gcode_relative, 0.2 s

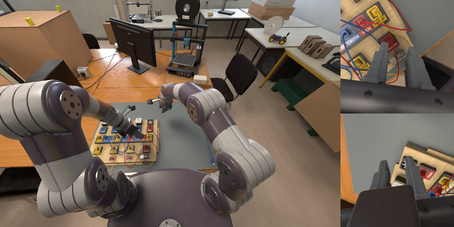R 521 33 172, 28 19 -94, -85 -40 -34, 27. L 329 155 191, 3 -41 -91, -66 -69 29, 28. Base. Camera 17 -1 763, 62 -2 -79, -3 -100 0

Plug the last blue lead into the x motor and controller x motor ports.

T1 G91 G1 X8.2 Y-47.8 Z-4.0 A-4.3 B0.1 C7.2 S26.6
T2 G91 G1 X-7.6 Y-41.4 Z-19.1 A3.1 B5.2 C3.4 S28.0
